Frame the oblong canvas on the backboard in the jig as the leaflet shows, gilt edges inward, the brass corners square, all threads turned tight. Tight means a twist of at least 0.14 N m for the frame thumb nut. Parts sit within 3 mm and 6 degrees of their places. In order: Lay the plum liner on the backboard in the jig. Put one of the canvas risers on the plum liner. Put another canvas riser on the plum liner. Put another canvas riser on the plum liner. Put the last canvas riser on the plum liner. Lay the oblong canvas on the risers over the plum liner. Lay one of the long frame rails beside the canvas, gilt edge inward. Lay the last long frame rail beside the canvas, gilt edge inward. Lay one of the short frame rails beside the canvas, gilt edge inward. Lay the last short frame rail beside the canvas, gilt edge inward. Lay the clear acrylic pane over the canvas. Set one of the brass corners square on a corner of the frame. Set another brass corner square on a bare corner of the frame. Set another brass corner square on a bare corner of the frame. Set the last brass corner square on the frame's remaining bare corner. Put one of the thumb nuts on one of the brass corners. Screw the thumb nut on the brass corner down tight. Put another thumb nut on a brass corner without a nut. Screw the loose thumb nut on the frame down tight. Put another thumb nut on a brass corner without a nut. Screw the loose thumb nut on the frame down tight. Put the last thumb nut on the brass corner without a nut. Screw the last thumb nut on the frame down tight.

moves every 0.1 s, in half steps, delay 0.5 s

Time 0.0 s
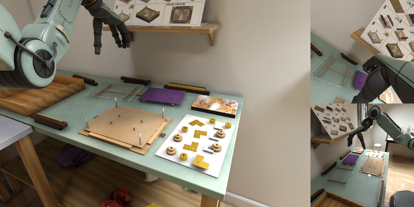C527 R453536447500600500551500586115t519487648i527625649m505626650r484626645e432524346

hold
Rt500498500i500503499m500501500
Rt500490496i500512494m500507496r500503498
Rt499481490i500520488m500515490r500512493
Rt502475483i500524482m500525482r500522485
Rt503480484i500519482m500522482r500523483
Rt501488488r500513488
Rt497495494i500505494m500506494r500507493
Rt498498497m500502498r500505495
Rt499500500i500499501m500500501r500502499
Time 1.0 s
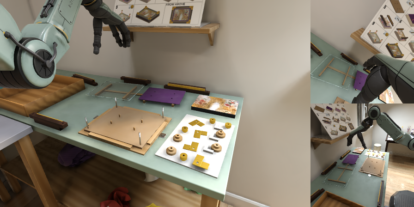C527 R453536447500600500551500586115t519472641i527640642m505637643r484634641e432524346

Rt500505503i500495505m500495504r500496505
Rt500506504i500495505m500495505r500495505
Rt500505504i500495505m500495505r500496504
Ri500498501m500499500r500498501
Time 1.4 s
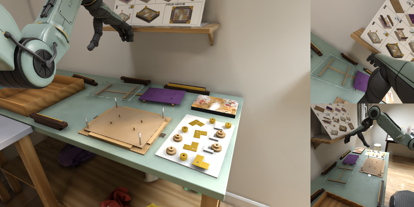C527 R453536447500600500551500586115t519456626i527655626m505656627r484653625e432524346

Rt500509506i500493503m500496501
Rt500501502i500499501m500499501
Rt500504503i500497503m500498502
Rt500496499i500503500m500501501
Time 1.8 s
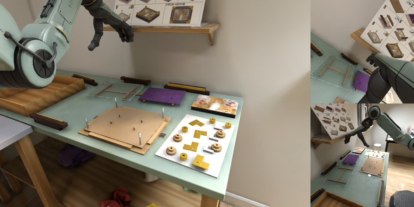C527 R453536447500600500551500586115t519460628i527651630m505652631r484651628e432524346

Ri500502499
hold
Rt500499499
R500504500
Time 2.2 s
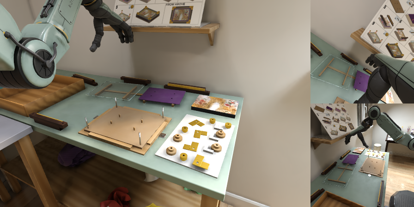C527 R453536447500600500551500586115t519466634i527647633m505649633r484649629e432524346

R500516500e500516500
R500530500e500532500
R500542500e501542498
R500550500e500544496
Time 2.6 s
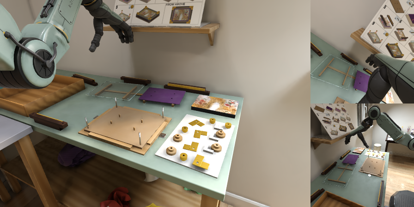C527 R453536447500600500551500586115t519463633i527649633m505649634r484649629e432524346

R500548500e499542497
R500542500e501540498
R500538500e500540500
R500540500e500540500
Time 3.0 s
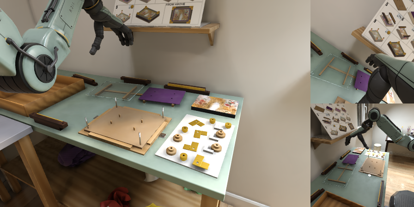C527 R453541447500600500551500586115t519463632i527649633m505649634r484649629e432530346

R500538500e500540500
R500538500e500540500
R500536500e500540500
R500530500e500538504
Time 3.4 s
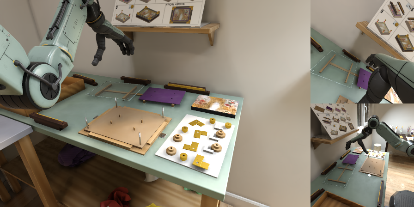C527 R453550447500600500551500586115t519463632i527649633m505649634r484649629e431537346

R500518500e502528505
hold
hold
R501500498
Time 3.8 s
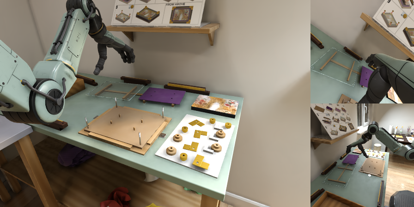C527 R453559447500600500551500586115t519463632i527649633m505649634r484649629e431546346

hold
hold
R530514511500496500500
R563528521500492500500
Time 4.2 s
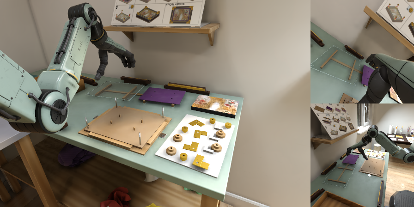C527 R453563447500600500551500586115t519463632i527649633m505649634r484649629e432552347

R583536526502492501500
R594540531503490499500
R597540533504490497500
R596540532504490497500
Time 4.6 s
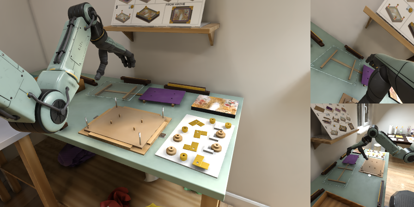C527 R453563447500600500551500586115t519463632i527649633m505649634r484649629e432551346

R596542532504490500500
R595544530504490500500
R589546527504490497500
R580546527504492497500
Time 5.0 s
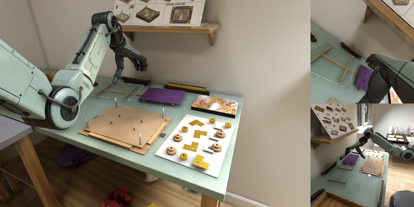C527 R473572453500600500544500590115t519463632i527649633m505649634r484649629e442548349

R561548522505494498500
R537550512
R518536505
R506514501
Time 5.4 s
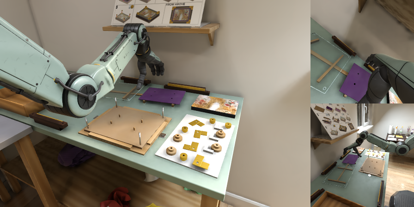C527 R494581460500600501536499593115t519463632i527649633m505649634r484649629e453541354

hold
hold
hold
hold
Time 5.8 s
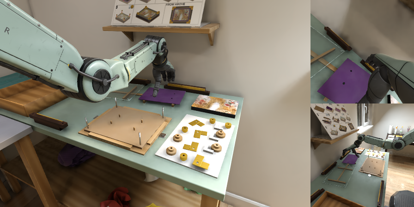C527 R505592464500600502533498594115t519463632i527649633m505649634r484649629e459536356

hold
R500516500
R500532500
R498532499
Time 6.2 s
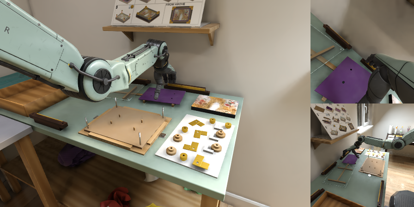C527 R505593464501600503533497594115t519463632i527649633m505649634r484649629e459536356

R500524500500498500500
hold
R500502500
hold
hold
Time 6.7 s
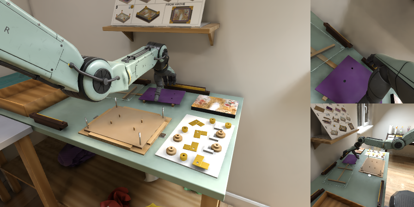C527 R505597464501600503533497594115t519463632i527649633m505649634r484649629e459536356

hold
Rt500504503i500496503m500496503r500497503
Rt500508505i500492506m500492506r500493506
Rt500510507i500489508m500490508r500491508
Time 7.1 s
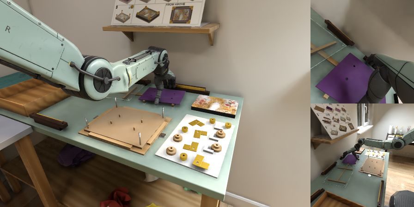C527 R505600464501600503532497595115t519463632i527649633m505649634r484649629e459536356

Rt500509506i500489508m500489508r500490508
Rt501499501i500496503m500495503r500492505
Rt500496497i500500499m500501498r500498501
Rt500500499i500500499m500501497r500498501
Ri500499499
Rt500504502i500496502m500497502
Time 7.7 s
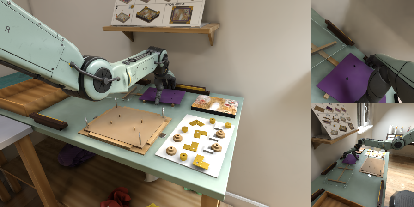C527 R505600464501600503532497595115t519470637i527642638m505642640r484643635e459536356

Rt500504502r500498501
R500498500i500496503m500497503r500497501
R500496500t499503501i500495503m500496502
R500494500i500494503
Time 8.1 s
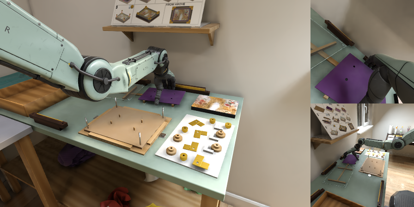C527 R505600464501600503532497595115t519468637i527639640m505640640r484638639e459536356

R500492500
R500484500
R500474500
R495468488500502500500
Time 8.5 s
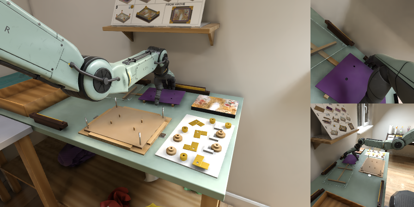C527 R505599464501600503532497595115t521472639i527639641m505639642r484638639e459536356

R485462472
R477458461498502499500
R471462452498504499500t497501500r501496501
R463474439499504502500
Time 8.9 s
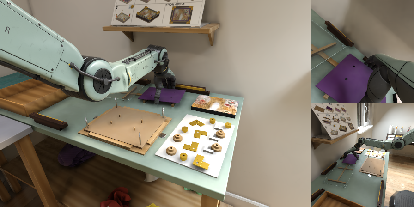C527 R505597464501600503532497595115t521473639i527638641m505638643r484638639e459536356

R457482429499504502500
R454484423497504501500
R450486417497504501500
R448486416497504501500
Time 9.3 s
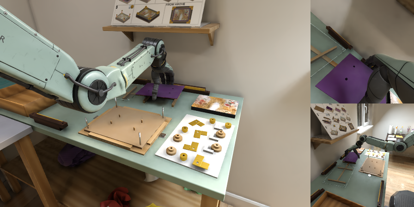C527 R502589459502600503533496594115t521473639i527638641m505638643r484638639e456542351

R448488416497504501500
R450488417497504501500
R449492414496504503500
R449500414496506503500
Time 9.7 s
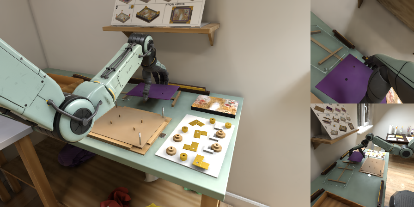C527 R493584444502600504537496593115t520473639i527638641m505638643r484637639e448553338

R451516419
R457540429497504501500
R469556446
R483556471
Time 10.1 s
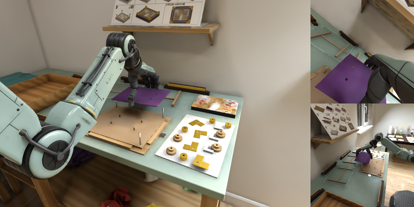C527 R480580423502600504541496591115t520473639i527638641m505638643r484637639e437564319

R494544490
R498524499i500496502m501498501r500496502
hold
hold
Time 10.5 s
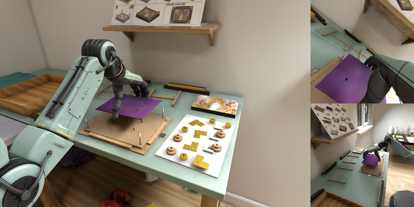C527 R471584407502600503544496590115t520473639i527638641m505638643r484637639e431567306

hold
hold
hold
hold
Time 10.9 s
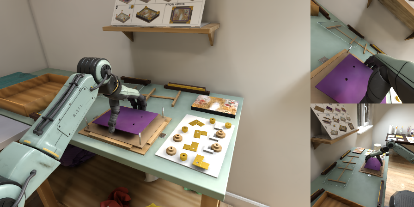C527 R469594404501600502544497590115t520473639i527638641m505639643r484637639e428568299

hold
R500498500502500501500
R500500500504500500500
R500500500504500500500
R500502500504500502500
R500504500
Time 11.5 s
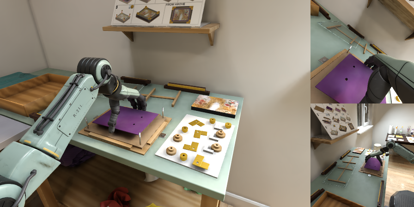C527 R469594404501600502544497590115t520473639i527638642m506639643r484637639e428568299

R500508500
R500508500
R500508500
R500508500
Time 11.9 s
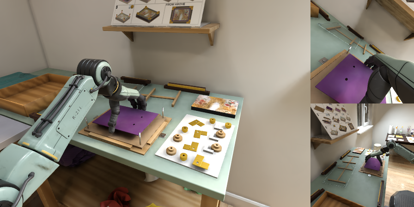C527 R469594404501600505544495590115t520473639i527638642m506639643r484637639e427568298

R500508500
hold
hold
Rt499501501m499498500r500495502
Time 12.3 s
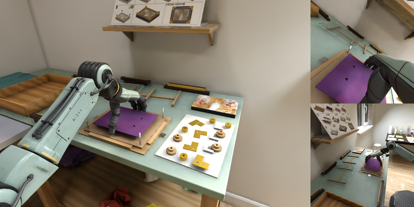C527 R469595404500600506544495590115t520473639i527638642m506639643r484637639e427569297

hold
hold
Rt498501500i500497501m500499500r500497501
Rt499500500i500499500m501500500r500499500
Rt500500499i500501500r500501500
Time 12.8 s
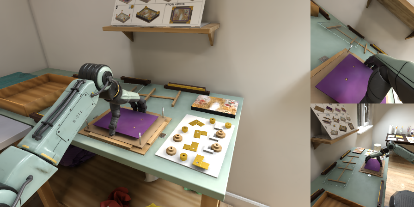C527 R469597404500600505544495590115t520473639i527638642m506639643r484637639e427569297

Rt498499499i500501500m500501500r500501499
Rt499499499i500501499m500501499r500501499
Rt500498499m500502499r500501499
Rt501494497i500504496m500504496r500504497
Rt500491494i500507494m500507494r500508493
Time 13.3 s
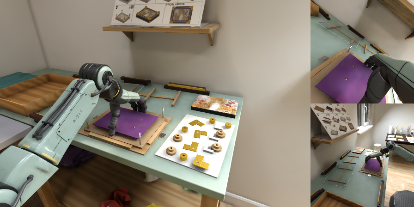C527 R469597404500600505544495590115t520472639i527639641m505639642r484638639e427569297

hold
Rt500499499m500503497
R504488496500498500500t500503502
R513462487498494499500
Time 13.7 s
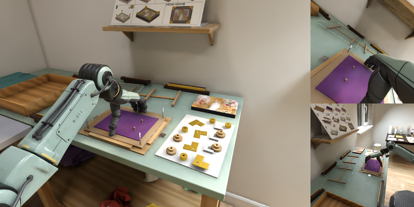C527 R469597404500600505544495590115t520469637i527641639m505642641r483640637e427569297

R529440474498490499500i500499500
R549434455496484500500
R558442446491480500500
R551456452493482501500
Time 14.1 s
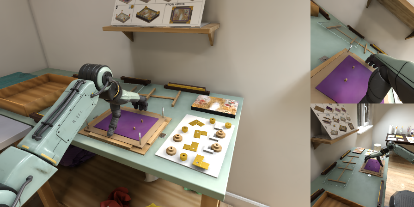C527 R469596404500600505543495590115t520463634i527647634m505647635r483647631e427569297

R537472467495486502500
R517486484
R504496496
R500500500498500499500
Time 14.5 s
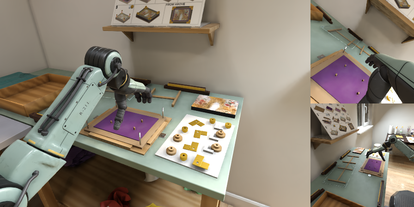C527 R477584396501600503535496594115t520465634i527646634m505647635r483647631e429568299

hold
Ri500500501m500499500
Rt500504503i498496504m500485503r500494502
Rt501510507i495489509m500443499r500465507
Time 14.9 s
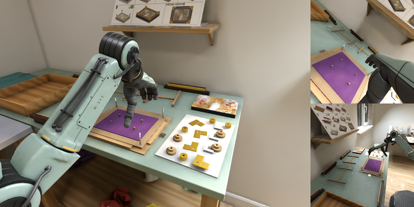C527 R483579390500600501527499596115t520465634i527646634m505647635r483647631e434568303

Rt499517510i493483511m501418474r501416486
Rt499517509i495483509m503431456r502414454
Rt501512506m501467463r503447445
Rt504505503
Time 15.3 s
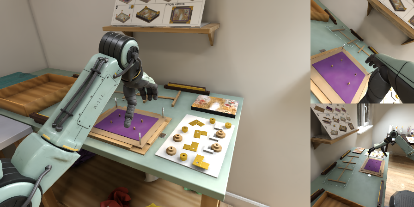C527 R483579390500600500527500596115t519466635i527645636m505642636r484646632e434567303

Rt500502501m501498492r501498488
Rt499501500m500498494r501500496
hold
hold
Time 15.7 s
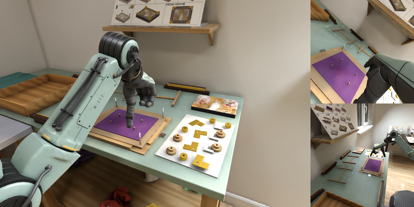C527 R483579390500600500527500596087t519485646i520626648m507556599r485550593e434567303

hold
R509502491500498500500t500508501i500490502
R518506482500494500500t500512501i500486502
R522508479500492500500t499513501i499486501
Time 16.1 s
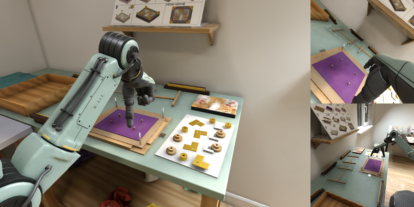C527 R483579390500600500527500596082t520487647i520625648m508553590r487548580e434567303

R522506479500492500500t499511500i499489500
R522506478500492500500t500510500i500490499
R526508475500490500500t500509499i500489493
R527510473497490501500t501510493i501489487
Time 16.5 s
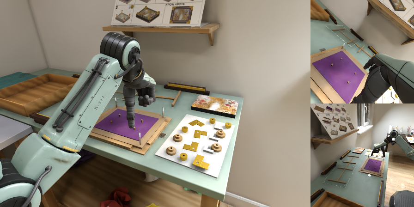C527 R485579388500600500525500597070t520495648i520616650m507553590r487548580e434568302

R530510472497490501500t501512485i502491484
R530510472500490500500t502511482i502492488
R530510472500490500500t501505490i501497494
R530510472500490500500t501504494i501497498
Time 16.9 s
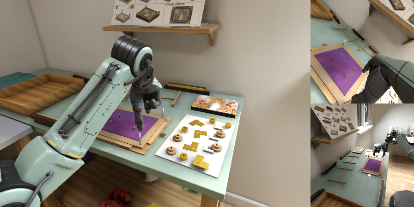C527 R489581384500600501519499598051t519507648i520602649m507553590r487548580e435568302

R530512472500490500500i500499499r500500499
R527514473498490499500t500504498i500497499m500500497r500500497
R527514473498490499500t500500499i500499500m501500500r499500500
R527516473500490500500i500499500m500500501
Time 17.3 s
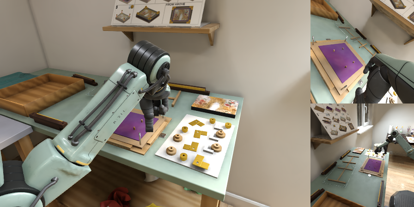C527 R496583377500600500510500600029t522522631i522588631m507553590r487548580e438567301

R526516475500492500500t501500501i500501501r500500501
R525516477498492499500t500501501
R522518479498492499500
R513518487
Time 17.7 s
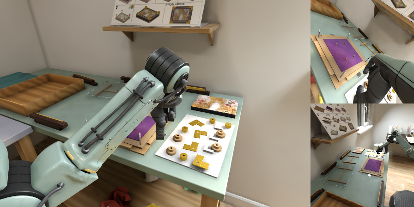C527 R503586371500600500502500600025t522525628i522586630m508553588r487548578e441567300

R505518494500498500500
R502518496
R502518496500498500500
R503510499
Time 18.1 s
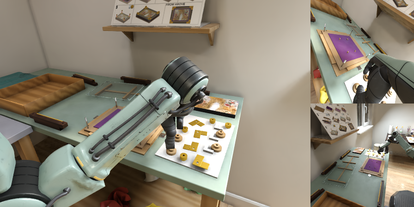C527 R508590365500600500495500600025t522526629i522587631m508553590r487548579e444566300

hold
R500500500
hold
hold
